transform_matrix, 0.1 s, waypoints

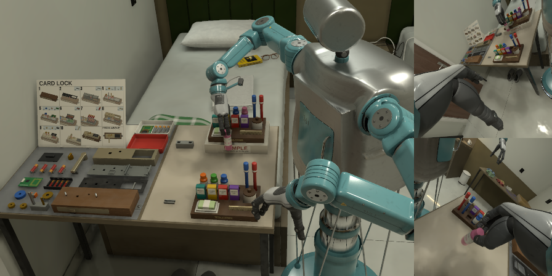R 311 -314 981, -3 11 -99, 40 91 9, 15, tips 16 32 124, 24 63 125, 6 61 125. L 395 305 1102, 1 0 -100, -47 88 -1, 96, tips 15 12 123, 21 -106 124, 4 -106 125. Base. Camera 728 971 1854, -21 -80 -55, -95 31 -9
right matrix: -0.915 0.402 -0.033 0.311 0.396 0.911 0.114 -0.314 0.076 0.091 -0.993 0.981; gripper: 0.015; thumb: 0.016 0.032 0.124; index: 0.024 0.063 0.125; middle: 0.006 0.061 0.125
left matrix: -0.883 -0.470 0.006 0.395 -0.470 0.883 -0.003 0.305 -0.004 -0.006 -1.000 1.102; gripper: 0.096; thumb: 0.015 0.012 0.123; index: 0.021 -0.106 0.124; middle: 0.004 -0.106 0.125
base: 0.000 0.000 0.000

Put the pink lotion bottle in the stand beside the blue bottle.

right matrix: -0.934 0.355 -0.044 0.321 0.345 0.927 0.150 -0.242 0.095 0.125 -0.988 0.962; gripper: 0.000; thumb: 0.015 0.040 0.122; index: 0.023 0.060 0.124; middle: 0.006 0.057 0.124
left matrix: -0.879 -0.477 0.001 0.395 -0.477 0.879 -0.003 0.305 0.000 -0.003 -1.000 1.101
